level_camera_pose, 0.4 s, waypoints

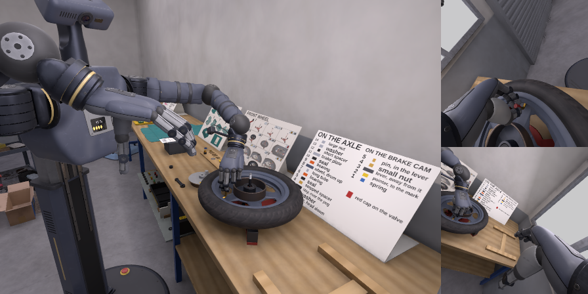R -107 155 382, 25 97 7, 93 -26 27, 96, tips 15 -11 124, 21 103 125, 4 105 126, -13 105 122, -28 103 103. L 27 399 717, 0 100 0, 29 0 96, 3, tips 16 -37 124, 24 -55 125, 6 -55 125, -10 -42 56, -22 -42 51. Base. Camera 523, 1 34 94, 100 -2 0
R473539346525597507593474527096t500500500i500500500m500500500r500500500l500500500 L507600429500600500529500596003t500500500i500500500m500500500r500500500l500500500 B500500500

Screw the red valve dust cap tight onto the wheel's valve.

R473539345i500502500m501500500r500501500 L507600429500600500591500541000t499492498i499504498m499504499r500498499
